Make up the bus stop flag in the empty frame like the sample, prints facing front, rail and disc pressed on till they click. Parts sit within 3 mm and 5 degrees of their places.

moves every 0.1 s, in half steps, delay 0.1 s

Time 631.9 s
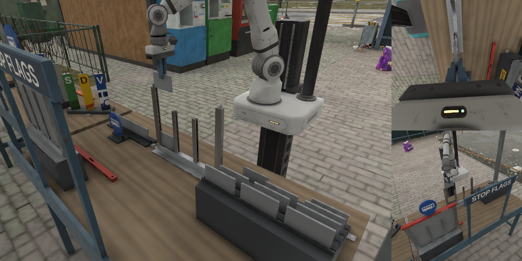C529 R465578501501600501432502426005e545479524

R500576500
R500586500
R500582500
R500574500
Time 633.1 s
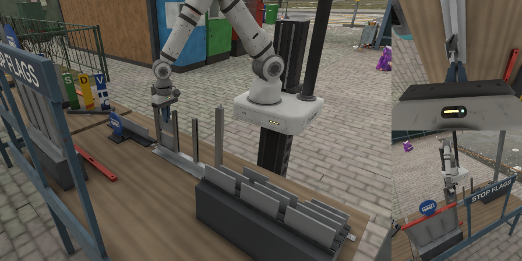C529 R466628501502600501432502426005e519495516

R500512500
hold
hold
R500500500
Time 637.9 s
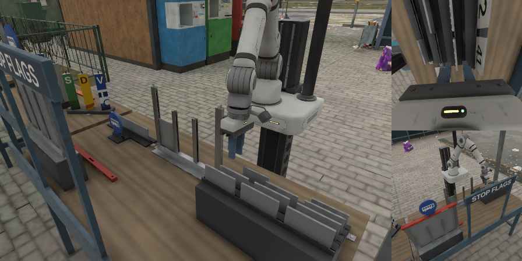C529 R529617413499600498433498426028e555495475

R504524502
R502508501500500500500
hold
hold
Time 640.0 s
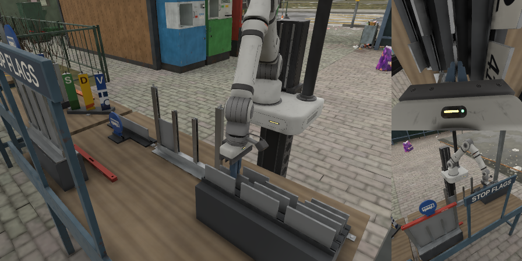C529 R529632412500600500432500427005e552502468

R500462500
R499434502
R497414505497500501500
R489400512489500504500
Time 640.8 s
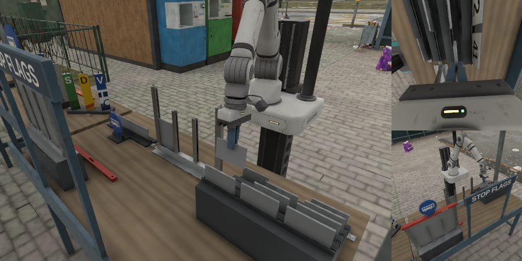C529 R525603417493599484433484428005e560483493

R450446555472500520500
R442456571482502518500
R435464581492502516500
R432468587501502512500
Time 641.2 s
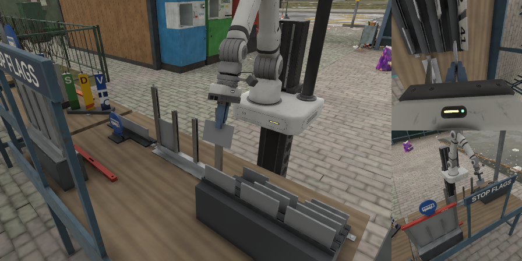C529 R514593429480593468436463433005e563477510

R433470589506502510500
R434472592509504509500
R434474592510504507500
R432472591510502507500
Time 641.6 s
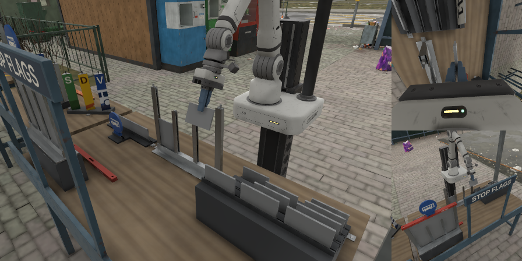C529 R500586448473592471438460433005e566475520

R434472592511502505500
R435472593513502502500
R435474593518502496500
R441476587523502485500
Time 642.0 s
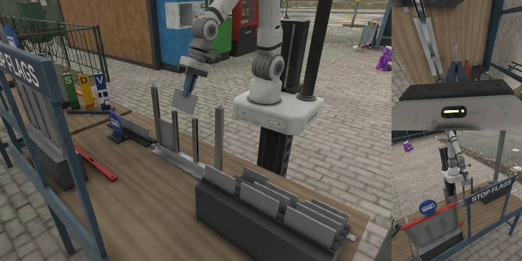C529 R487581467471593478438464430005e567474525

R448478581525502477500
R453478579524502470500
R455480580521500468500
R450478582517500471500
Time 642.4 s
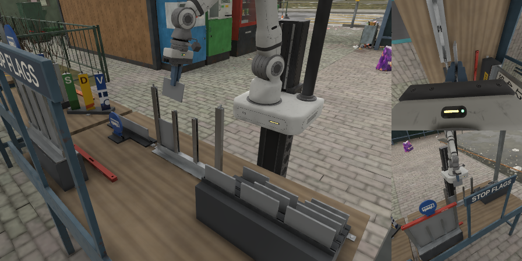C529 R476576484488599493433487427005e557476524

R448476581513500478500
R455478567508500488500
R468486546
R484492523
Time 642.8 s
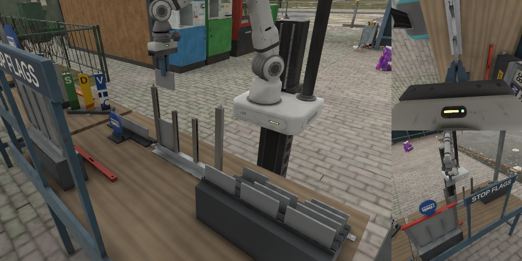C529 R466571499501600500432501426005e549478524

hold
hold
hold
hold
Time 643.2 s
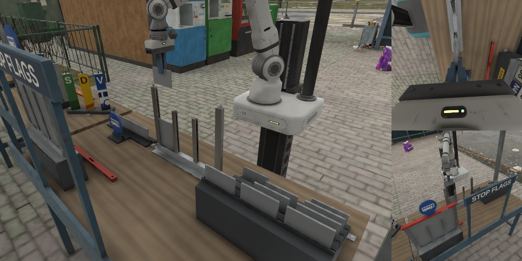C529 R465571501501600501432501426005e548478525

R501512498
R501524498498500499500
R501530498
R500532500
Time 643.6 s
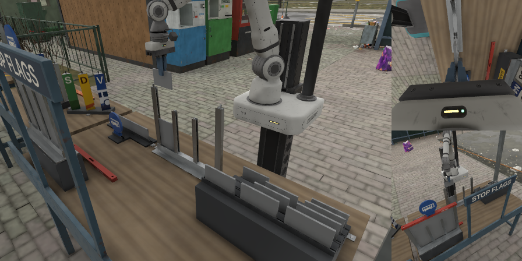C529 R465573501501600500432501426005e547478524

R502548501
R499566502
R499582502
R500588500
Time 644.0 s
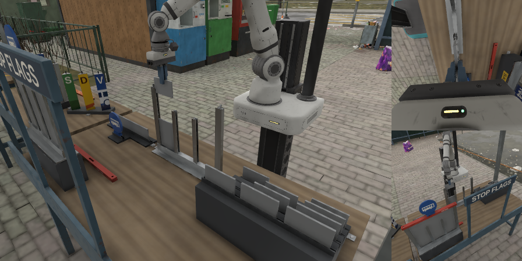C529 R465586501501600500432501426005e541481523

R500586500
R500582500
R500574500
R500564500
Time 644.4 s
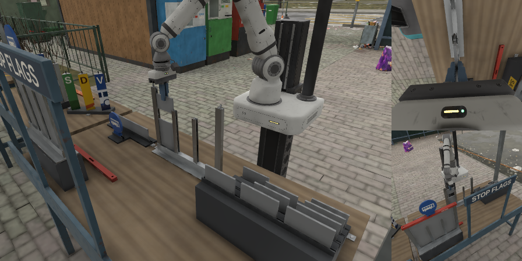C529 R465602501501600500432501426005e535484521

R500546500
R500528500
hold
R500502500
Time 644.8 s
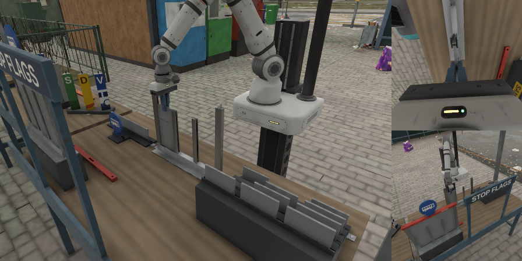C529 R465612501501600500432501426005e529487519

hold
hold
R500500500
hold
hold
hold
R500500500500500500523
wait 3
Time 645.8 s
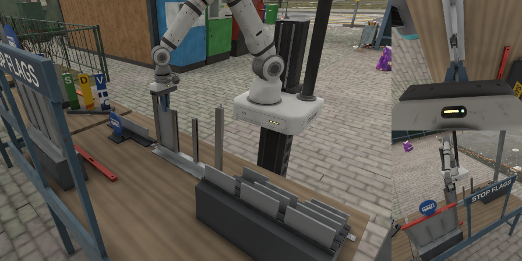C529 R465612501501600500432501426016e529487519

hold
hold
R500492500
R500472500
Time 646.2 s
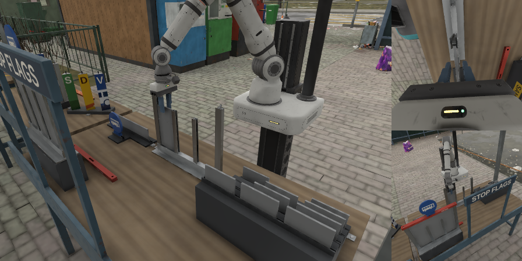C529 R465612501501600500432501426028e529487519

R501444498499500502500
R505414494499500506500
R510398485495500513500
R514400471493500523500
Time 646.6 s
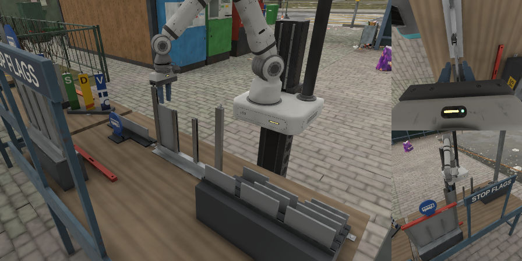C529 R466596499496600499432496426028e540481522

R521414459488500532500
R525430446485500535500
R536446433482500531500
R547466416481500524500
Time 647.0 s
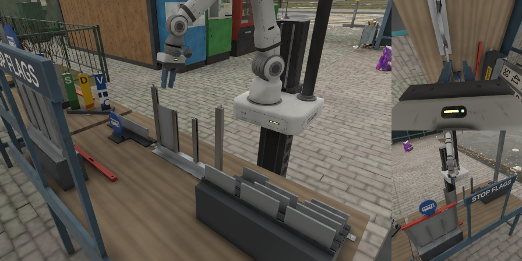C529 R471581489473596489436474428028e560475525

R557484405481498515500
R563502402484498505500
R565514403488498496500
R565522403490496493500
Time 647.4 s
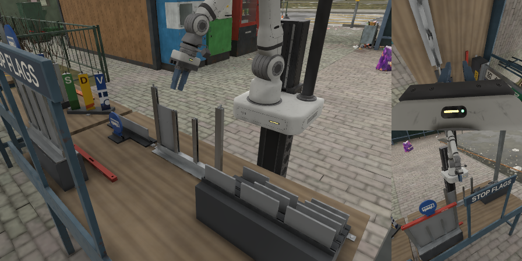C529 R484580469467592479438462431028e567474525

R565526403490496493500
R566528404491496491500
R566526404491498491500
R567526402491498491500
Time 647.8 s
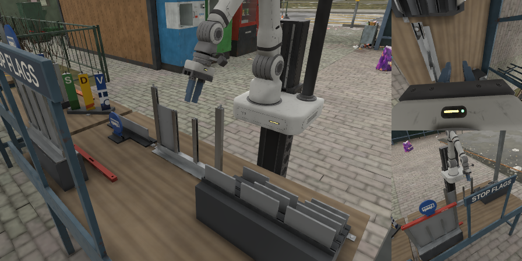C529 R496584451472592473438461432028e566474521

R567526402491496491500
R566526404491496491500
R566526404491498491500
R566526404493498492500
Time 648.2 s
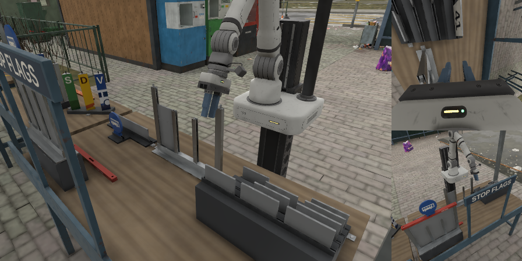C529 R511590429478592466437460433028e564477509

R566524404493496492500
R566526404493496492500
R566526404493498492500
R566526404493498492500
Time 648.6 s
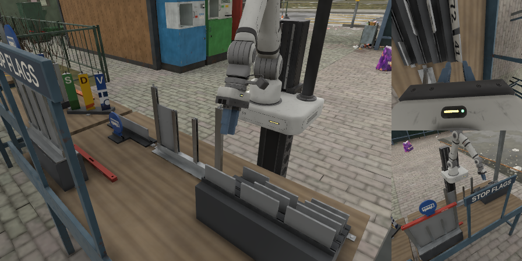C529 R524594411482591462436460434028e563480500

R565524403493498492500
R565524403495498493500
R566526404496498494500
R567526406499496493500
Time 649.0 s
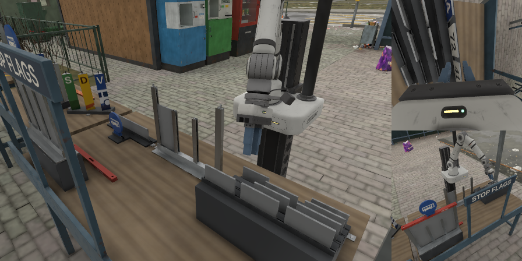C529 R537599391487590459435461435028e564486486

R565526412507498490500
R560524421519498489500
R555524427530498488500
R549522438537500489500
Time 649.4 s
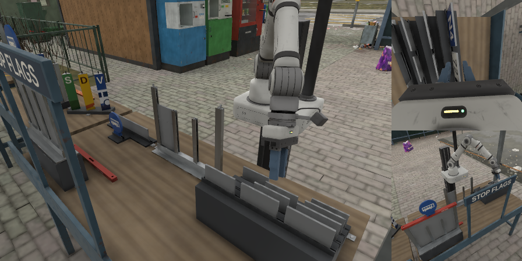C529 R552605371495595470433475430028e568499467

R548520444538500492500
R550520440535500493500
R550518440530498495500
R539516448520500496500
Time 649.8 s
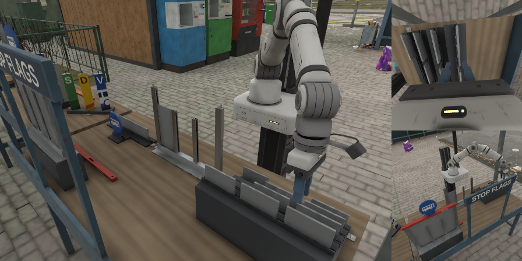C529 R562610359500600496433497426028e571519449

R527508464510500498500
R513502484
hold
hold
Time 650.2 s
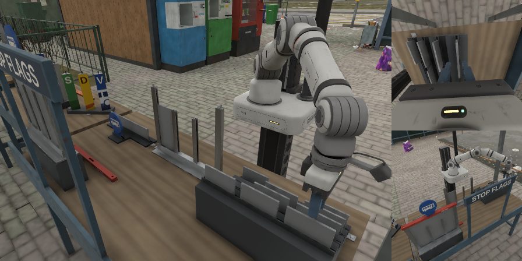C529 R566611354500600500432501426028e572528444

hold
hold
R496516498
R495532497
R495540497
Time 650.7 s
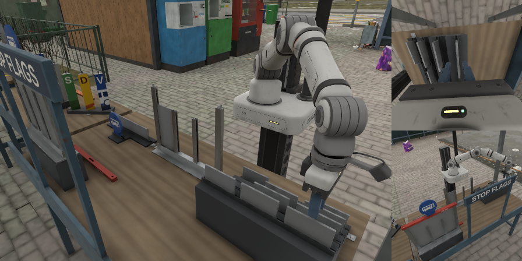C529 R565612354500600500433500426028e572528444

R496534498
R500518500
hold
hold
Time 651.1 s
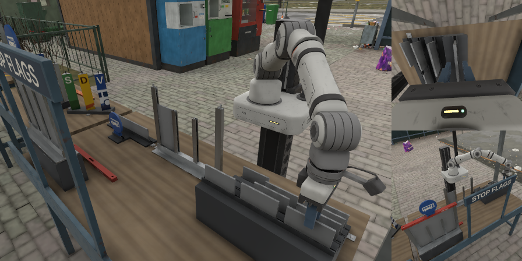C529 R565619354500600500433500426028e572531442

R499500502500502500472
hold
hold
R500498500
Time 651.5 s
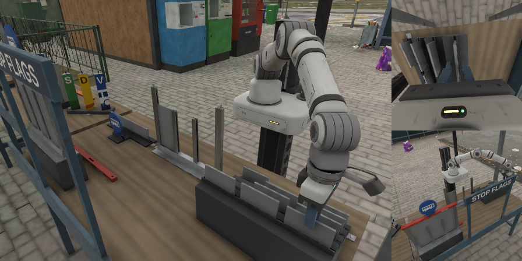C529 R565619354500600500432500427016e572531442

hold
hold
R500496500
R500482500
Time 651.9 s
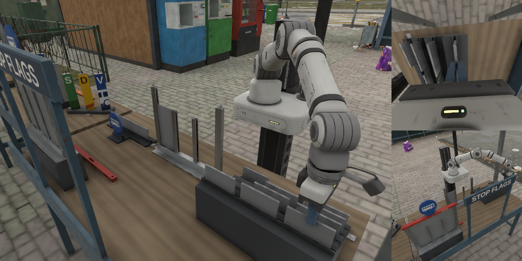C529 R565619354500600500432500427005e572531442

R500462500
R501434503
R500412504
R496396509497500501500
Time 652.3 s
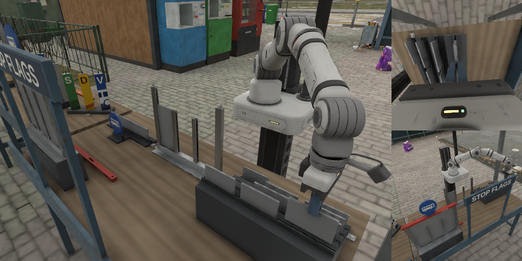C529 R565607354500600500432500427005e572526445

R490392515495500502500
R484398523486500502500
R478408525474500503500
R474422529464500504500
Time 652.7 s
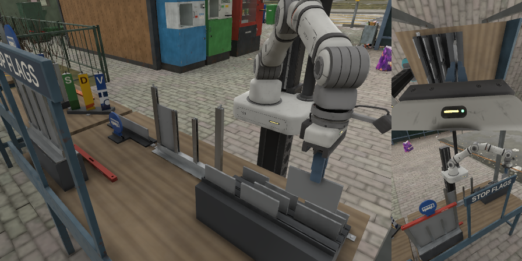C529 R562588357499600492432494427005e572516451

R473436536462500505500
R468448546463500506500
R459456555465500507500
R449468571473500509500
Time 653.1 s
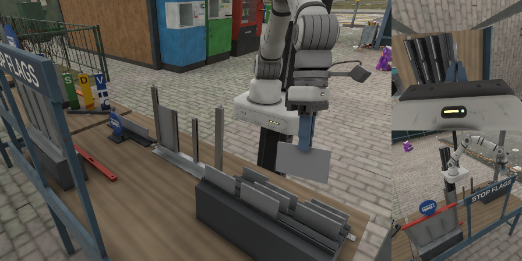C529 R556575365495594466433472432005e571495471

R443480586485502508500
R442494594496502507500
R441504596504502506500
R439512595505502507500
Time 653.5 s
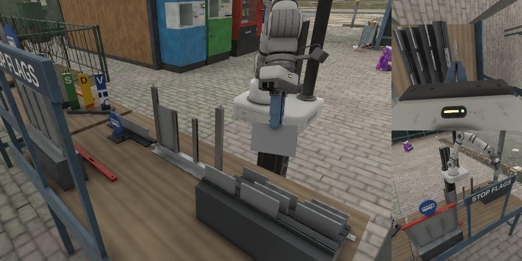C529 R544572383490590457434462435005e570483490

R438516596505502507500
R440518597505502507500
R440518597508502506500
R441518596508502506500
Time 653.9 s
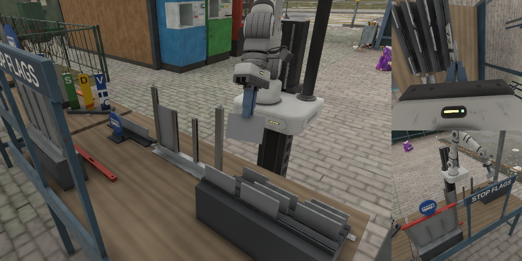C529 R531575403486590460435461435005e568478503

R441518596508502506500
R440516597507502508500
R438516596507504508500
R438516596507504508500
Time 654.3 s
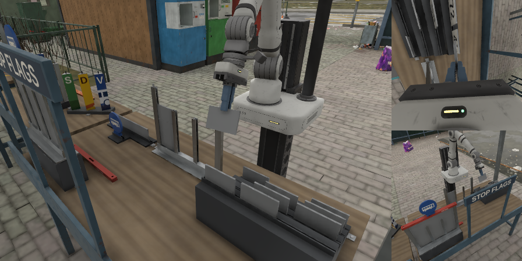C529 R519579424481591464436461434005e568475513

R439516595510502507500
R440518597513502506500
R442518598514502503500
R445518596521502493500
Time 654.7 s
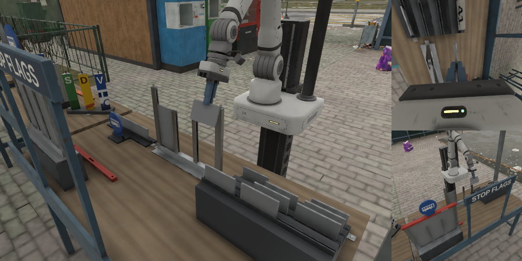C529 R505583447477593472437464432005e568474521

R450518591528502485500
R452518586531502478500
R458516584530500475500
R456514588526500475500
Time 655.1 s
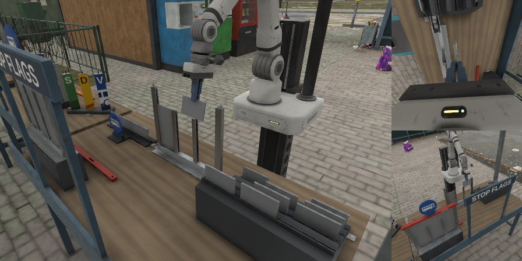C529 R496586465491599491433487427005e561475519

R453514588520500479500
R460512571513500487500
R470510550
R486504524
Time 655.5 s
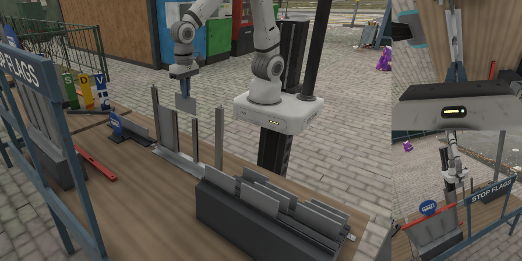C529 R488589480501600501432502426005e554477518

hold
hold
hold
hold
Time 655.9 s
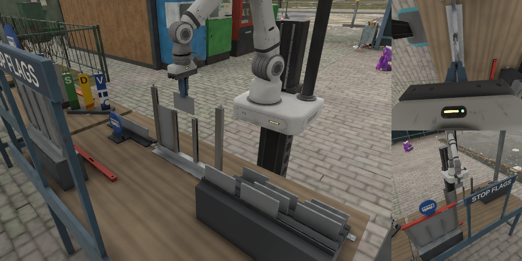C529 R487589481501600501432502426005e553477519

R500508500
R500516500
R500524500497500501500
R500528500
R499546502
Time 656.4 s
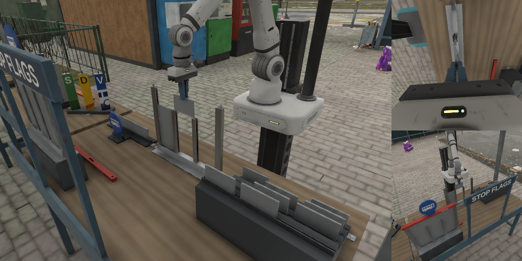C529 R487593481501600500432501426005e551478518

R498564499
R498588499
R500602500
R500608500
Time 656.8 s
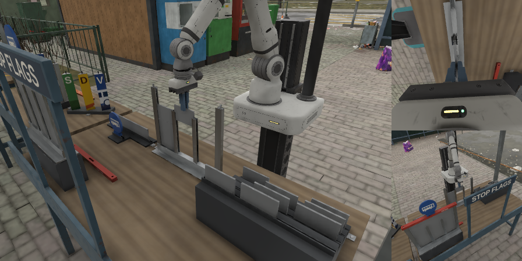C529 R487605481501600500432500426005e545481514

R500608500
R500608500
R499604502
R499588502
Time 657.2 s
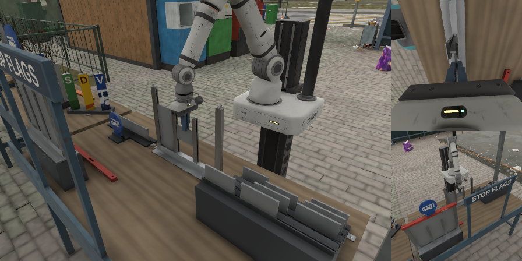C529 R487631481501600500432501426005e526493503

R500568500
R500544500
R500526500
R500512500
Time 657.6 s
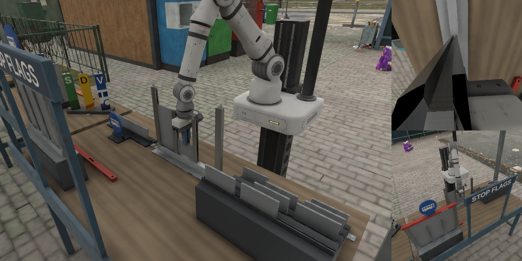C529 R487644481501600500432501426005e519500500

hold
hold
R498500499
hold
hold
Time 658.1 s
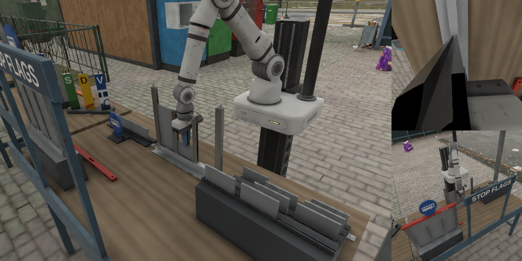C529 R487645482501600500432501426005e519500500

hold
R500500500
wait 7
R500500500500500500523
hold
hold
hold
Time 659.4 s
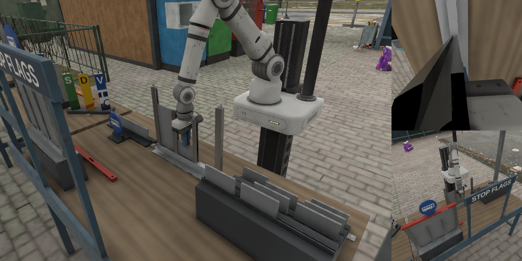C529 R487645482501600500432501426017e519500500

hold
hold
R500496500
R500480500
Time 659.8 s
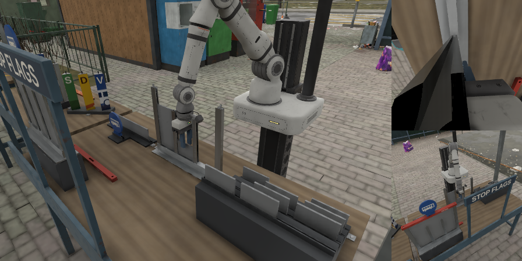C529 R487645482501600500432501426028e519500500

R502460501
R503428499
R504400497
R503386495499500502500
